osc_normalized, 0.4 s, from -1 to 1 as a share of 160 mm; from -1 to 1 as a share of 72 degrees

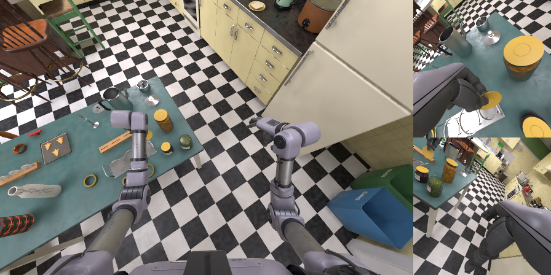R 460 -250 286, 0 0 -100, 87 50 0, 96, tips 15 -12 123, 26 105 124, 5 106 125, -16 106 122, -40 102 103. L 542 346 171, -26 -19 -95, -76 -56 32, 0, tips 15 -39 124, 21 -53 126, 5 -53 125, -12 -43 55, -28 -39 51. Base. Camera 216 -2 888, 37 -1 -93, -3 -100 0

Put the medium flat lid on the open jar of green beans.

[0.000, 0.000, 0.000, 0.000, 0.000, 0.000, -1.00, 0.000, 0.000, 0.000, 0.000, 0.000, 0.000, 0.000, 0.000, 0.000, 0.000, 0.000, 0.000, 0.000, 0.000, 0.000, -0.077, -0.714, 0.107, -0.137, 0.190, -0.009, 1.00, 0.000, 0.000, 0.000, 0.000, 0.000, 0.000, 0.000, 0.000, 0.000, 0.000, 0.000, 0.000, 0.000, 0.000, 0.000, 0.000, 0.000, 0.000]
